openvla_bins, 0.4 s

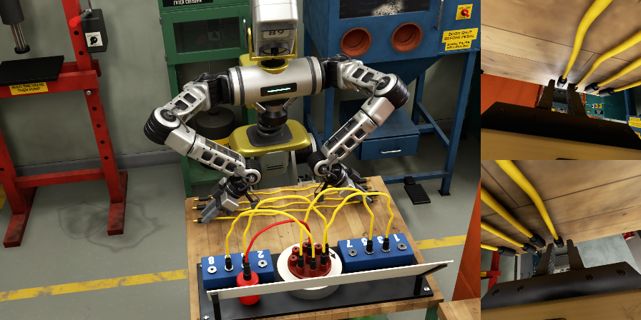R -106 171 1737, -66 65 37, 11 57 -81, 24. L 387 115 1767, 74 49 45, -11 -58 81, 24. Base. Camera 1168, -6 -81 -58

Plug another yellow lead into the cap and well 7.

126 134 132 128 128 128 55 130 134 132 128 128 128 55 128 128 128
